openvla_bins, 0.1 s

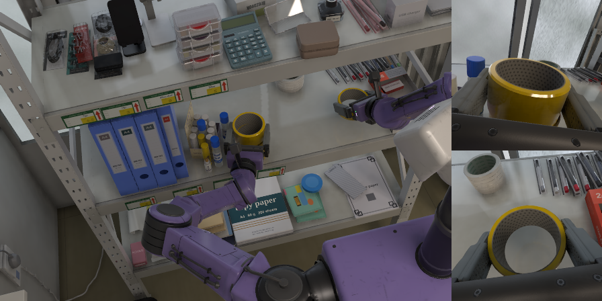R 371 -143 1536, -26 -24 93, 91 -38 16, 91. L 66 -60 1473, 13 -81 57, 99 5 -15, 91. Camera 1263, -9 -59 -80

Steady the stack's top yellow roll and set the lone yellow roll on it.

115 125 117 127 123 121 219 128 128 128 128 128 128 220
